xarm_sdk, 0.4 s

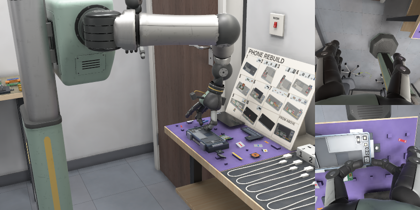R 470 -99 29, -31 9 -95, 2 100 9, 17, tips 0 -18 129, 23 93 136, 0 16 131, -23 92 137. L 379 349 254, 0 0 -100, 0 -100 0, 126, tips 0 76 145, 23 -74 147, 0 -74 147, -23 -74 147. Base. Camera -225 -1324 632, 36 87 -34, 92 -40 -4
right.set_servo_cartesian([470.4, -99.0, 29.2, 174.7, -18.0, -179.2])
right.set_gripper_position(115)
right.move_thumb(0.0, -18.4, 129.2)
right.move_index(23.0, 93.5, 136.4)
right.move_middle(0.0, 16.3, 131.2)
right.move_ring(-23.0, 91.9, 137.1)
left.set_servo_cartesian([379.3, 349.3, 254.4, 180.0, 0.1, 0.0])
left.set_gripper_position(850)
left.move_thumb(0.0, 75.7, 144.9)
left.move_index(23.0, -74.0, 146.6)
left.move_middle(0.0, -74.0, 146.6)
left.move_ring(-23.0, -74.0, 146.6)
base.move(0.0, 0.0, 0.0)

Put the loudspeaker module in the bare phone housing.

right.set_servo_cartesian([470.0, -99.4, 41.1, 174.7, -18.0, -179.2])
right.set_gripper_position(99)
right.move_thumb(0.0, -16.9, 129.2)
right.move_index(23.0, 100.1, 131.1)
right.move_middle(0.0, 15.4, 130.3)
right.move_ring(-23.0, 99.9, 131.0)
left.set_servo_cartesian([379.2, 349.2, 254.5, 180.1, 0.1, 0.1])
base.move(0.0, 0.1, 0.0)
